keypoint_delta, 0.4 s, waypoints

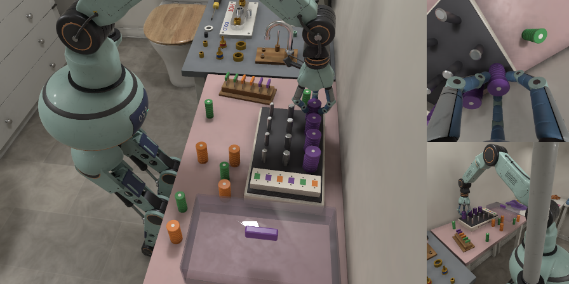R 236 713 773, 9 100 1, 96 -9 26, 31, tips 0 -23 146, 21 12 147, -20 11 147. Base. Camera 814, -5 74 67, 100 7 0

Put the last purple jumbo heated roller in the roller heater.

R500500500483501495516498504t500491500i507505500m492505500
